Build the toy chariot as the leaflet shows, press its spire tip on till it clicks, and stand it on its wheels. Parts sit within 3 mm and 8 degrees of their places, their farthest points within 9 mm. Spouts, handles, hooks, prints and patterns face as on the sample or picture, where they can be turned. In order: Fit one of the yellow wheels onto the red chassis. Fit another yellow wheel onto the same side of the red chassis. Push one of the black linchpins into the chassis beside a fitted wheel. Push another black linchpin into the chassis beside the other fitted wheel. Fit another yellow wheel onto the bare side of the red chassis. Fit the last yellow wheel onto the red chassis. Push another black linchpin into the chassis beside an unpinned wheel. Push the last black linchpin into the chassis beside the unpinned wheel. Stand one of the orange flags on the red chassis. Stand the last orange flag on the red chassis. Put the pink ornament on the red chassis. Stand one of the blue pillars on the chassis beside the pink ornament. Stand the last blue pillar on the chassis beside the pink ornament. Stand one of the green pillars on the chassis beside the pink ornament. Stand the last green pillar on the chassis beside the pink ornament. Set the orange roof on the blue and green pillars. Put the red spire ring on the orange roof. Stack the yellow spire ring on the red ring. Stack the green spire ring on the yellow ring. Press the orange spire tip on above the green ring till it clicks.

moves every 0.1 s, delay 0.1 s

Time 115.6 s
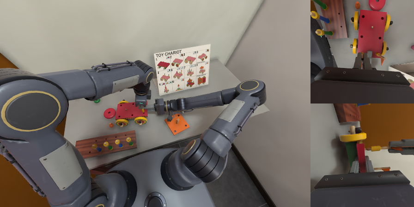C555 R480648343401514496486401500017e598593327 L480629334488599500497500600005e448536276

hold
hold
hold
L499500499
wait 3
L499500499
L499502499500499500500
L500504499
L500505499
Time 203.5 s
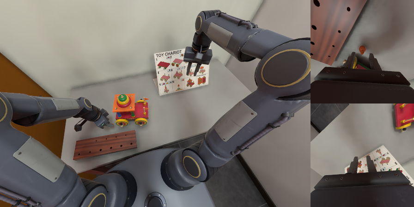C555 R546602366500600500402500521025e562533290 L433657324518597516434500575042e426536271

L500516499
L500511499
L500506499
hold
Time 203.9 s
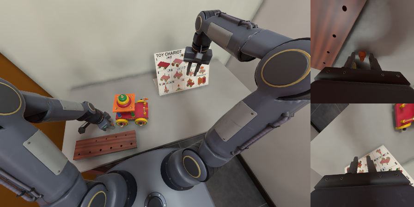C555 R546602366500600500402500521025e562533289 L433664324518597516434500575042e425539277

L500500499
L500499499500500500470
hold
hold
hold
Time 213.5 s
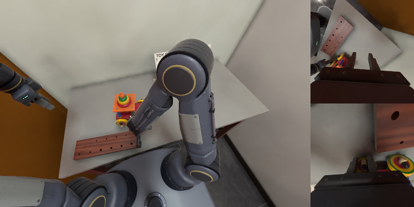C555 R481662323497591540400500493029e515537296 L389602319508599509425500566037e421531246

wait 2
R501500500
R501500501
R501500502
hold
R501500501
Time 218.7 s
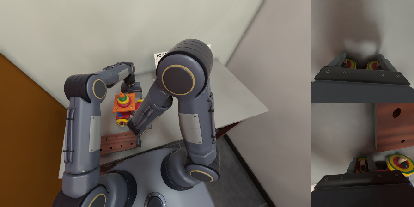C555 R480662323497591540400500493029e514537296 L462661369501598483600500507101e446568311

L501499495
L500500496
L501500495
hold
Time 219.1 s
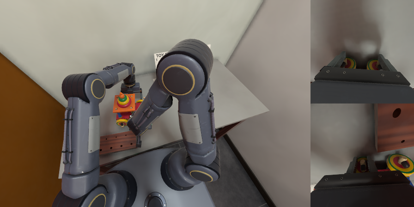C555 R480662323497592540400500493029e514537296 L462661368501599483600500507101e446567310

hold
L500499498
hold
hold
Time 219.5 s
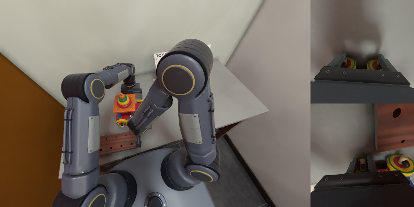C555 R480662323497591540400500493029e514537296 L462661367501599483600500507101e446566310

L500499500
R500499500 L500499502
R500499501 L500499503
L500500503
R500500501 L500500502
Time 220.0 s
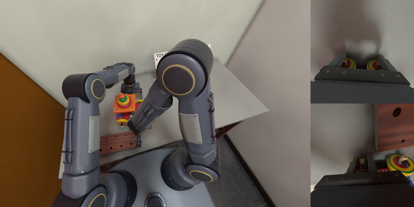C555 R480662323497591540400500493029e515537297 L462661368501598483600500507101e446567310

hold
hold
hold
R501496497 L500495500
R501492495 L500489501
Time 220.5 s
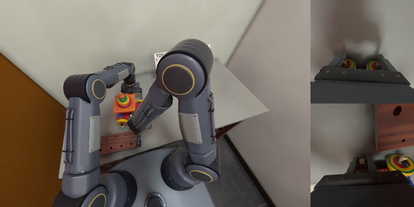C555 R480662324497592540400500493029e515537297 L462661369501598483600500507101e446568311

R501486492 L500481502
R502480491 L498474503500500500469
R508475492 L492467501
R515473496499500499500 L485463498e494486490
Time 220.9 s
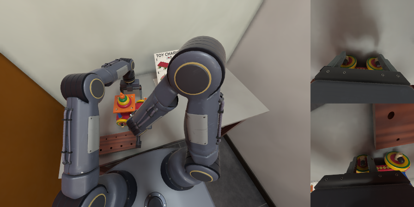C555 R481656321497591540400500493029e521534294 L462653370501598483600500507101e446566309

R526472503497500499500 L475462491e488481485
R537473510495500499500 L466462486e482478481
R546474515494501500500 L458462482
R550475518494501499500 L456463481e470480478
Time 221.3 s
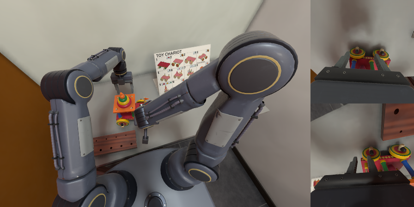C555 R489646321497593538400500493029e543531291 L454639368501599483600500507076e440557303

R553475519494500499500 L457465482e469484479
R552475519494499499500 L461470483e470490481
R549477518494500499500 L471477487e475495486
R543479516495500499500 L481484491e481498491
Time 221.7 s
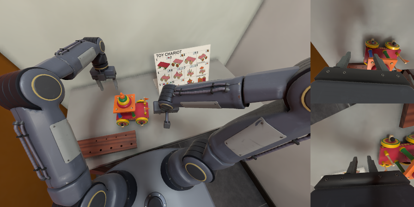C555 R514634330498596527400499494029e567532278 L433623360501599483600500507070e427550293

R533484513496500499500 L490492495e490500496
R522490508 L496497498
R511494504499500498500
R504497501
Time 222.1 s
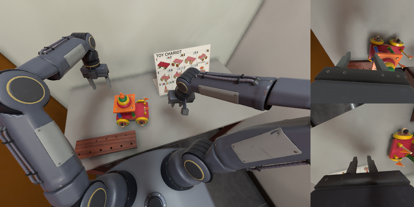C555 R528627336498598521400499494029e574534270 L428619358501598483600500507070e422549291

hold
R500500499
hold
hold
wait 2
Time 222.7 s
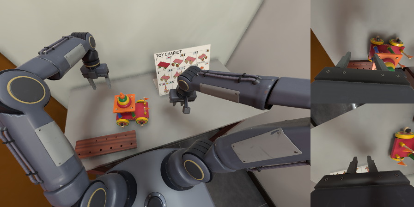C555 R529627337499598521400500494029e574534270 L428618358501598483600500507070e422549291

R499499499
hold
hold
hold
hold
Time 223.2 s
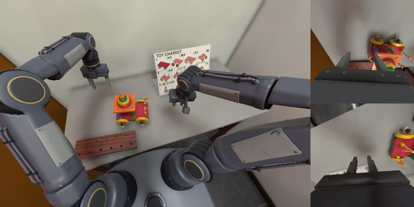C555 R529627337499598521400501494029e574534270 L428619358501598483600500507070e422549291

hold
hold
hold
hold
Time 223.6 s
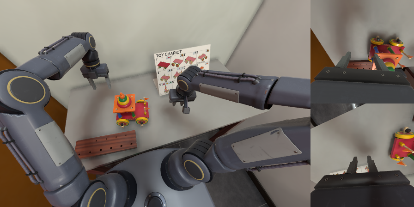C555 R529627337499598521400501494029e574534270 L428619358501598483600500507070e422549291

done
